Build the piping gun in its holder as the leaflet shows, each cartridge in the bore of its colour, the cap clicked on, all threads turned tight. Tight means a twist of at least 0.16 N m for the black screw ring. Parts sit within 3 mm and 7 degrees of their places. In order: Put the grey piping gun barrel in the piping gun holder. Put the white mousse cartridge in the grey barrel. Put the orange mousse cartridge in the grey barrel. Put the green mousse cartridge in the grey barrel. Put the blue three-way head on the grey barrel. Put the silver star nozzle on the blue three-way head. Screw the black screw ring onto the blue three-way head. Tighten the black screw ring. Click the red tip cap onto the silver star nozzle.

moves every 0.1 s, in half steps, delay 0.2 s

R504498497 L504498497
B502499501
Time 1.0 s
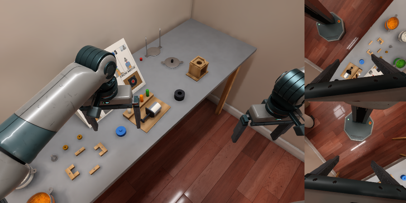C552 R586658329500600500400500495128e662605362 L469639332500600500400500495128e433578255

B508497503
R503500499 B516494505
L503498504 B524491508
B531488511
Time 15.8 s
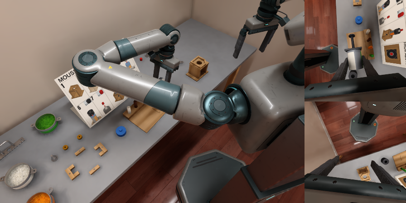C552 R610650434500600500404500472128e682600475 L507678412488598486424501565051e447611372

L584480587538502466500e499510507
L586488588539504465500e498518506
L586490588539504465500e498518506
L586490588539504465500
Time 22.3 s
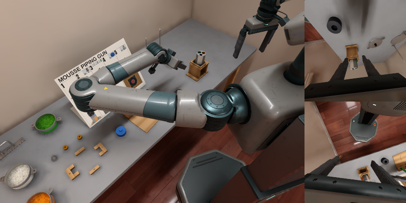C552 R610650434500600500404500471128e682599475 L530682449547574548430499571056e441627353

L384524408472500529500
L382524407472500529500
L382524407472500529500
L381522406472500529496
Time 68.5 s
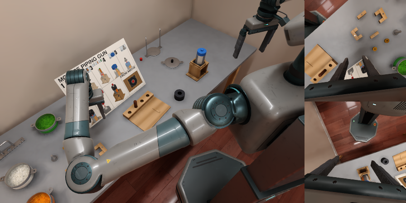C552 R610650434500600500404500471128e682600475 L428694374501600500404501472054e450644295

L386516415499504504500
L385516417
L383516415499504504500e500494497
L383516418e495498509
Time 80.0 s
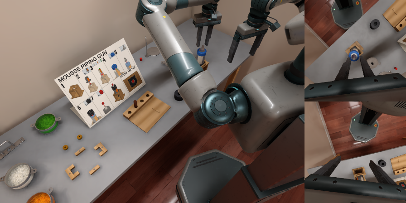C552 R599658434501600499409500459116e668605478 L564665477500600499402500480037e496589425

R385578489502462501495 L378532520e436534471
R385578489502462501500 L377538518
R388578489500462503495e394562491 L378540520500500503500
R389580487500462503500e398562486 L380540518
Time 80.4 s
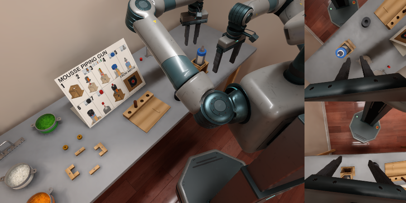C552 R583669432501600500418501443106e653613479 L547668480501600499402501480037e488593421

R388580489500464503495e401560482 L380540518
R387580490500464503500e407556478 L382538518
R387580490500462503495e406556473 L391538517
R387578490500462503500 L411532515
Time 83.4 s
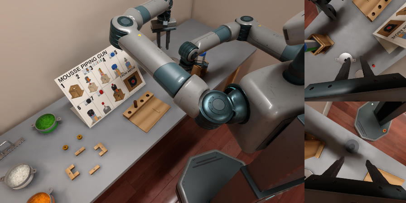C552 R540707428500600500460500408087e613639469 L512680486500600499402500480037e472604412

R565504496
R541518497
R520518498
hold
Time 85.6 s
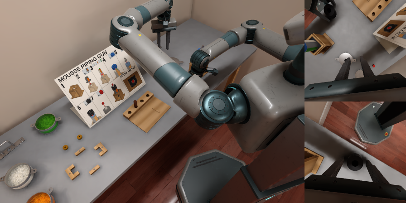C552 R553719428500600500460499408087e624646473 L512680486500600499402500480037e472604412

hold
hold
R501494498
R501478498500500500492
R501454498
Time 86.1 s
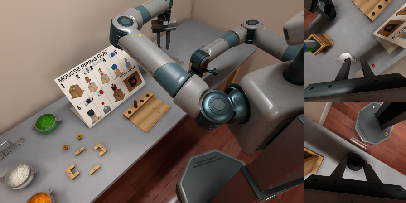C552 R553719428500600499460499408059e625646473 L512680486500600499402500480037e472604412

R501418498
R503390500
R505370507
R509360518
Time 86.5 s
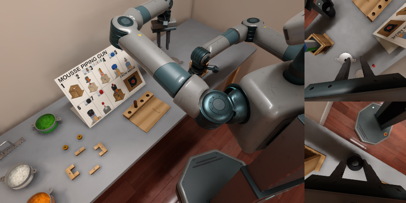C552 R553713428500600499460499408059e624643474 L512680486500600499402500480037e472604412

R513360534
R520364552
R524376571
R530390586
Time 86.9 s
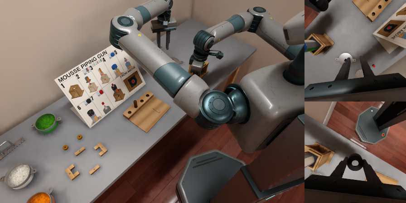C552 R553692431500600499460499408059e626629475 L512680486500600499402500480037e472604412

R535408603
R539424614e572438510
R541434624e573442508
R542442629e570450506
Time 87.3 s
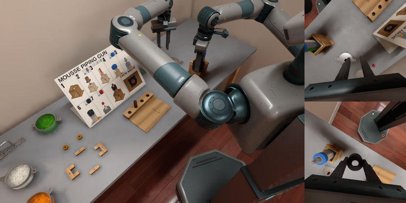C552 R557674444500600499460499408059e634618477 L512680486500600499402500480037e472604412

R542448627e560472505
R539456620
R532480593
R522506562
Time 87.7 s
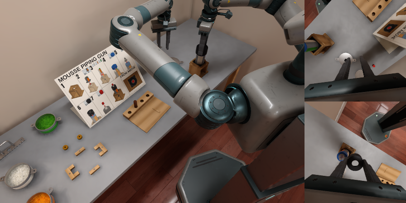C552 R563664464500600499460499408059e646610478 L512680486500600499402500480037e472604412

R513516531
hold
R503504503
hold
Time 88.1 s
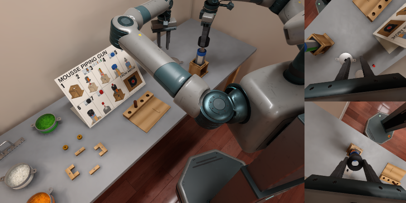C552 R567663477500600499460499408059e651611479 L512680486500600499402500480037e472604412

hold
hold
R501512498
R501526498
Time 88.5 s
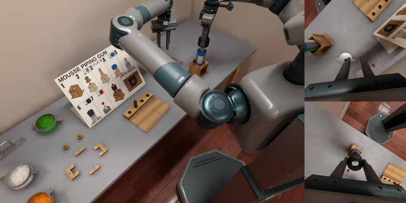C552 R567664477500600499460499408059e651611479 L512680486500600499402500480037e472604412

R503544497
R503554497
R503554497
R503548497
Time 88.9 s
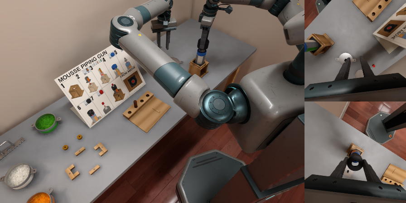C552 R567668477500600499460499408059e651613479 L512680486500600499402500480037e472604412

R501542498
R501536498
R501530498
R503524500
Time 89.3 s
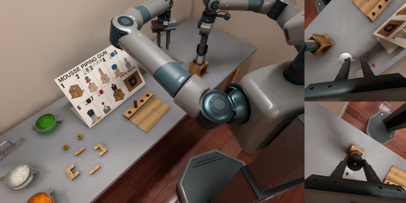C552 R567676477500600499460499408059e652618480 L512680486500600499402500480037e472604412

R501514498
R503512500503508500500
R503512500501544498500
R501512498501586498500
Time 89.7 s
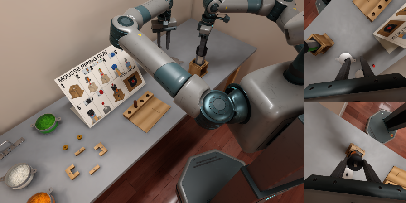C552 R567679477499600499460499408059e652621480 L513680486500600499402500480037e472604412

R501508498501618498500
R503504500500634500500
R503504500500640500500e498488499
R503504500500642500500
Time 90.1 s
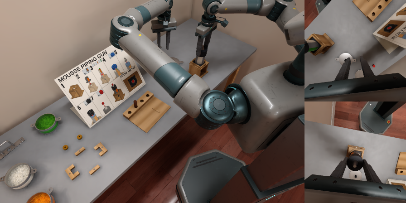C552 R567680477500600500424500435059e652621480 L512680486500600499402500480037e472604412

R503504500500642500500
R503504500500642500500
R504504501500644500500
R504504501500644500500
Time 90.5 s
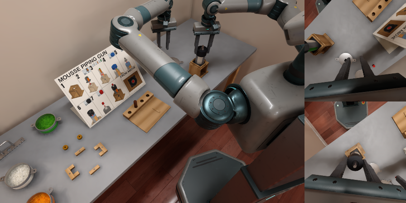C552 R567680477500600500400500506059e652618480 L512680486500600499402500480037e472604412

R504504501500644500500
R504504501500642500500
R504504501500642500500e501486498
R506504499500644500500
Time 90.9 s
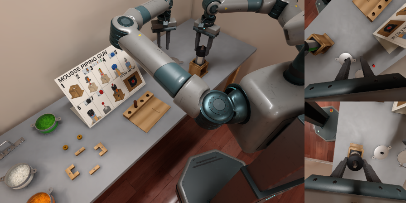C552 R567680477500600500433500575059e652617480 L512680486500600499402500480037e472604412

R506504499500644500500
R506504499500644500500
R506504499501642498500
R504504498501642498500
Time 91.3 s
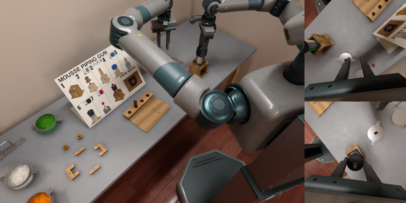C552 R567680477499600500506500600059e652614480 L512680486500600499402500480037e472604412

R504504498500642500500
R504502498500644500500
R504502498500644500500e498480496
R504502498500644500500
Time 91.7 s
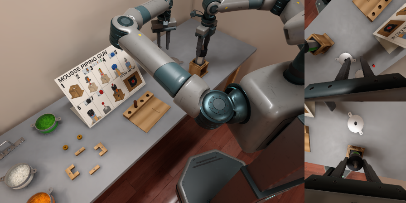C552 R567680477500600500574500567059e652612479 L512680486500600499402500480037e472604412

R504502498500642500500
R504502498500642500500
R504502498500642500500
R503502497500644500500
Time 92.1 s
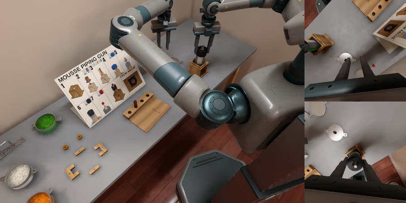C552 R567680477500600500600500495059e652608478 L512680486500600499402500480037e472604412

R503502497500644500500
R503502497500636500500e492478494
R503502497500600500500
hold
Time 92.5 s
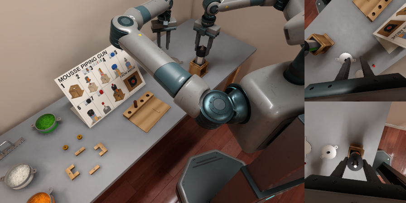C552 R567680477500600500560500420059e652604477 L512680486500600499402500480037e472604412

hold
hold
hold
R501502498500502500500
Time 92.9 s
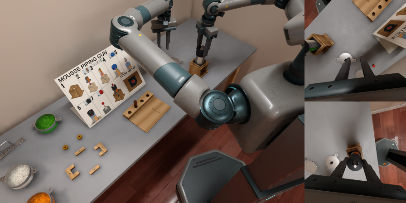C552 R567680477500600500539500408059e652602477 L512680486500600499402500480037e472604412

hold
R501502498500500500511
hold
hold
R503496497500500500500
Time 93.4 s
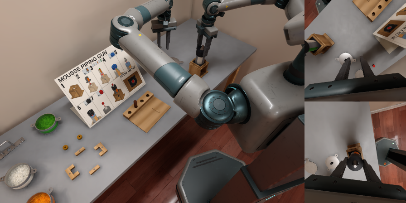C552 R567680477500600500539500408066e652602477 L512680486500600499402500480037e472604412

R503496497500494500500
R503496497500456500500
R501498498500412500500
R501498498500378500500
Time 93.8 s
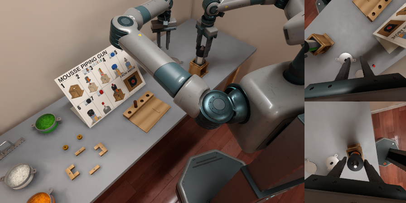C552 R567681477500600500539500408070e652602477 L512680486500600499402500480037e472604412

R503498500500362500500
R503500500500356500500
R504498498500354500500
R503498497500352500500
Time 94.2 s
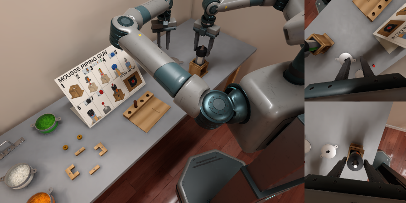C552 R567680477500600500587500451070e652607478 L512680486500600499402500480037e472604412

R503498497500352500500e499522504
R501500498500352500500
R501498498499354502500
R501500498499354502500
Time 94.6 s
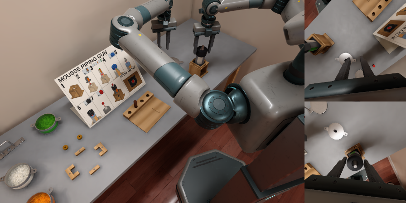C552 R567681477501600500598499520070e652610479 L512680486500600499402500480037e472604412

R503498500500354500500
R501498498500354500500
R503498497500352500500
R503498497500352500500e500518503
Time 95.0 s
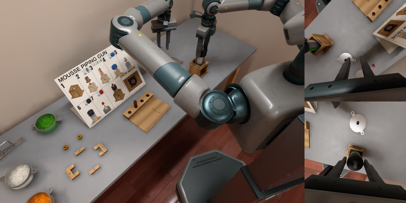C552 R567681477500600500553500585070e652613479 L512680486500600499402500480037e472604412

R501498498499352502500
R503498500500354500500
R501500498500354500500
R503500497500354500500
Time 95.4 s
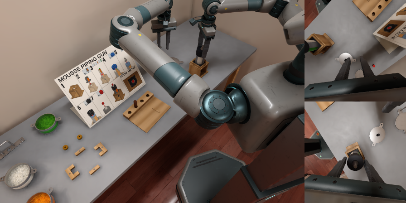C552 R567680477500600500465500594070e652616480 L512680486500600499402500480037e472604412

R503498497500352500500
R501498498500352500500e497508500
R503498500500352500500
R503498500500354500500
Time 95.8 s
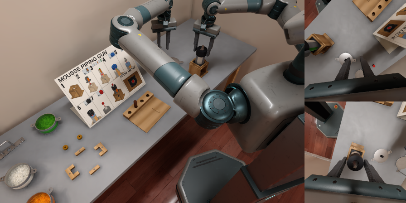C552 R567681477500600500413500549070e652618480 L512680486500600499402500480037e472604412

R501498498500362500500
R503498497500398500500
hold
hold
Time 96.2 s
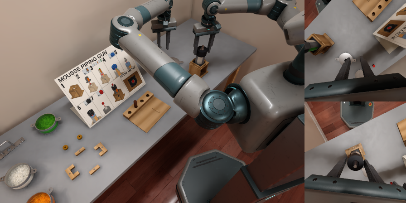C552 R567680477500600500404500471070e652619480 L512680486500600499402500480037e472604412

R501498498500492500500
hold
R501498498500500500482
hold
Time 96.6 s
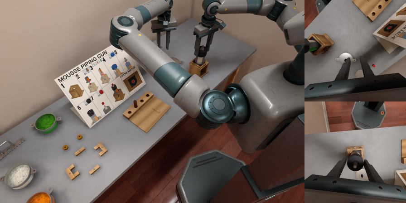C552 R567681477500600500415500448070e652620480 L512680486500600499402500480037e472604412

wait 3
R503500500
R503504500500506500500
R503504500500544500500
R504504498500588500500
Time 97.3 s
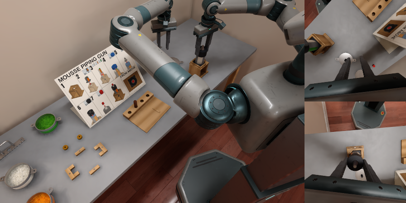C552 R567681477500600500415500448058e652620480 L512680486500600499402500480037e472604412

R504504498500624500500
R504504498500640500500
R504504498500646500500
R503504500500648500500e498488499
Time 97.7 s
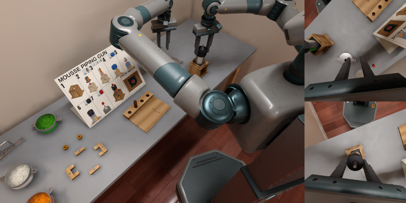C552 R567681477500600500402500482058e652619480 L512680486500600499402500480037e472604412

R503504500500650500500
R503504500500650500500
R503504500500650500500
R503502500500650500500
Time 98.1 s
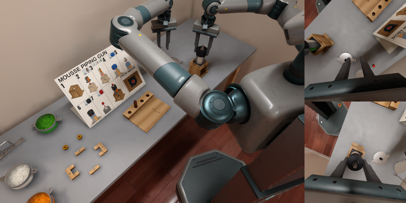C552 R567681477500600500418500558058e652617480 L512680486500600499402500480037e472604412

R504502498500650500500
R504502498500650500500
R504502498501648498500
R503502500501648498500
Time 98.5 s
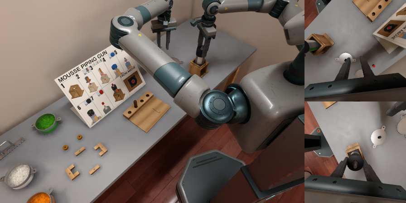C552 R567681477500600500487500599058e652615480 L512680486500600499402500480037e472604412

R503502500501650498500e495480496
R503502500500650500500
R503502500500650500500
R504502498500648500500
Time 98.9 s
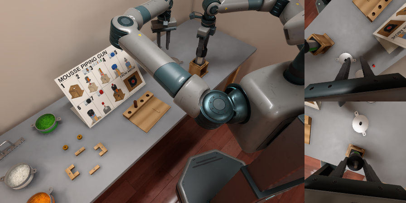C552 R567681477500600500563500578058e652613479 L512680486500600499402500480037e472604412

R504502498500648500500
R504502498500648500500
R504502498498648499500
R503502500498648499500
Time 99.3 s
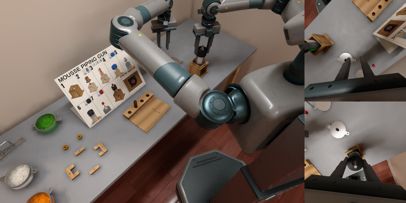C552 R567681477500600500600500507058e652610479 L512680486500600499402500480037e472604412

R503502500498648499500e492476494
R504502498500642500500
R504502498500604500500
R504500498500560500500
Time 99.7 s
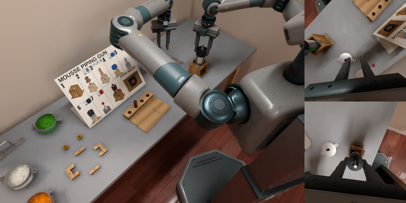C552 R567681477500600500574500433058e652606478 L512680486500600499402500480037e472604412

hold
hold
hold
hold
